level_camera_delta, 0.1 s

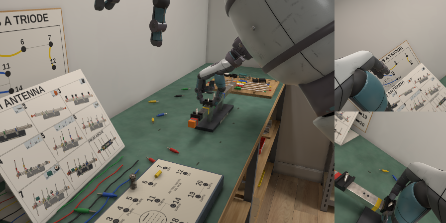R 159 383 1092, -4 100 2, -91 -4 42, 16, tips 22 33 153, 23 83 154, 9 56 79. L -71 46 607, -34 91 25, 72 42 -54, 119, tips 21 14 152, 30 -130 154, 6 -130 154. Base. Camera 498, 0 37 93, 100 0 0

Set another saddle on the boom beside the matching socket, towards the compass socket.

R500506500500500500485t502520495i503481494m500500500 L500500500t500500500 B500500500
